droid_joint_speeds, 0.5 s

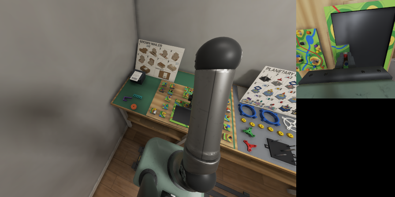R joints -27 36 -31 123 36 31 59, 462 6 49, 0 0 -100, -100 0 0, 12. Torso joints 526. Base. Camera -2 176 725, 51 20 -84, 37 -93 0

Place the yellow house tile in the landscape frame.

[-0.02, -0.02, -0.02, 0.00, -0.02, 0.02, 0.02, 0.78, 0.000, 0.000, 0.000, 0.000]
